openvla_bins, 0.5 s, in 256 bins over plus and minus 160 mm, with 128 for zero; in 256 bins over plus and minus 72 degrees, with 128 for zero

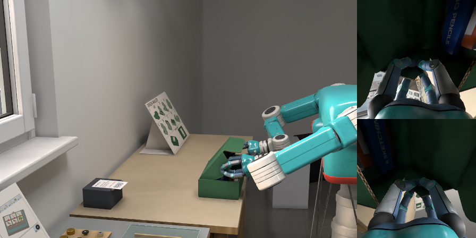R 226 148 1883, -94 20 28, 0 -82 58, 0, tips 0 -5 122, 6 0 123, 0 8 122, -9 0 122. L 171 192 1679, -94 20 28, 34 54 77, 0, tips 0 8 122, 9 0 121, 0 -6 122, -6 0 123. Base. Camera 1410, -1 -98 -21

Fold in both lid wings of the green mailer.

129 128 129 131 126 127 0 129 128 127 128 128 127 128 128 127 128 128 128 128 129 127 125 131 129 0 129 149 145 155 129 153 129 99 161 99 129 161 128 128 128
